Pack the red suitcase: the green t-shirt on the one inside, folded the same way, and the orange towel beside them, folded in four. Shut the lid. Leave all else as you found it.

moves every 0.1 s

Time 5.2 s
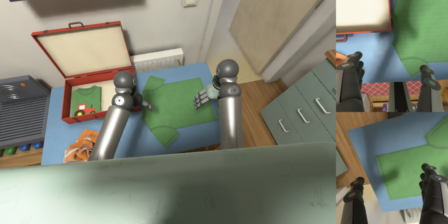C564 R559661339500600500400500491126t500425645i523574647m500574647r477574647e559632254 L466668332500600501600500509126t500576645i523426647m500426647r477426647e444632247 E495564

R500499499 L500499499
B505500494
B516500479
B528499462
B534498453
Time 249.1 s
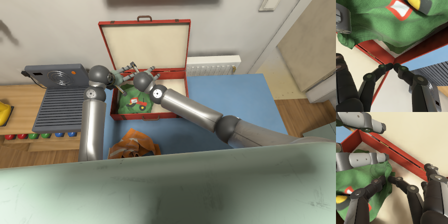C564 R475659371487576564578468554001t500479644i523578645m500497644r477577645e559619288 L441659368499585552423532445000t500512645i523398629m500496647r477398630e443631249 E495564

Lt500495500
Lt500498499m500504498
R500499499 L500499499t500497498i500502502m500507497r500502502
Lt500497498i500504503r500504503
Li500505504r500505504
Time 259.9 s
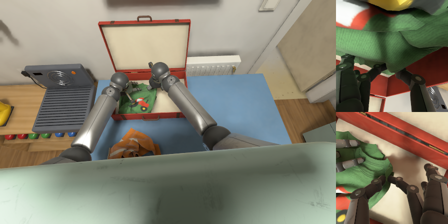C564 R489677375486592535585493552001t500478644i523578645m500497643r477577645e547622279 L442686369483592534416504446002t500507644i523414641m500486646r477416643e430626262 E495564

L499495499498500500500i500505502
R500498499 L499492500i500504502r500495497
R500497499 L499489500499500500500i500504502
R499497499 L499488500499500499500i500504502
R498497499 L498488500499500499500
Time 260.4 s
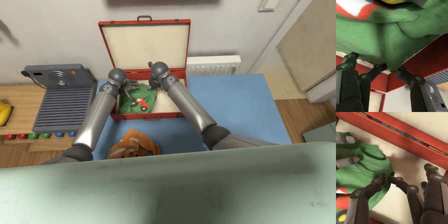C564 R488676375486592535585493552001t500479644i523578645m500497643r477577645e547622279 L441681369484594532416504446002t500507644i523420644m500487646r477412641e431626262 E495564

R497496500 L497488500498500499500
R496495500 L496489501498500499500i500502501
R493495499 L494489502498500499500
R489494499 L492489501498500499500i500501500
R486493499 L490489501497500499500
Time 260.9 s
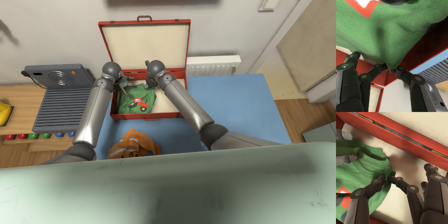C564 R484674375486592535585493552001t500479644i523578645m500497643r477577645e545621280 L438676370486595528416503446002t500507644i523423645m500487646r477412640e434625264 E495564

R485493499 L490491501498500499500
R486495499 L491492501498500499500
R488495499 L492493500498500499500
R493495499 L495496500
hold
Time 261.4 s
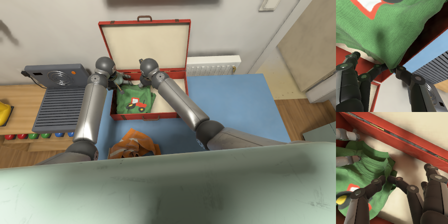C564 R478672375486592535585493552001t500479644i523578645m500497643r477577645e541619283 L434673371488596525416503446002t500507644i523423645m500487646r477412640e435624266 E495564

hold
L501498499
hold
hold
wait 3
R501495497499501500500 L501494497
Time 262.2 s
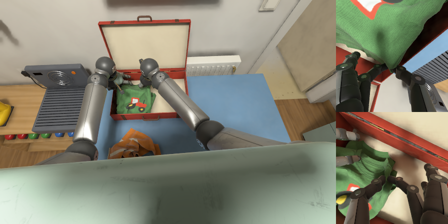C564 R478671375486593535585493552001t500479644i523578645m500497643r477577645e541619282 L434673370487596525416503446002t500507644i523423645m500487646r477412640e435624266 E495564

R501490494499502500500 L501489495500501499500
R501486492499502500500 L502486494
R502485492499503500500 L503485493499502500500
R502484491499503500500 L503483492499502500500
R502484490499504500500 L502483490498502499500
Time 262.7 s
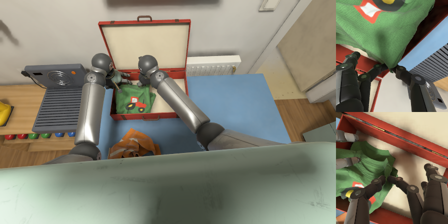C564 R478664371487593534587494548001t500479644i523578645m500497643r477577645e542620281 L434665367489597524415503448002t500507644i523423645m500487646r477412640e438625264 E495564

R501484489498504500500 L502483489498502499500
R501485488498504500500 L503484489499502500500
R501485487498503500500 L503485488498502500500
R502486487498503499500 L503485487497502499500
R502487486497502499500 L503485487498502498500
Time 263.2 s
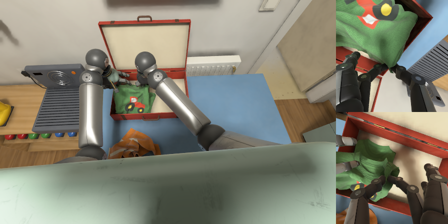C564 R479657365490594531590495543001t500479644i523578645m500497643r477577645e543621280 L436657361492597521413503451002t500507644i523423645m500487646r477412640e443627263 E495564

R502488486497502499500 L503487486498502499500
R502489486497502500500 L503489486498502499500
R502491487498502500500 L502490487498502499500
R502492488498502499500 L503491489498501499500
R502494490498502499500 L503493490498501500500
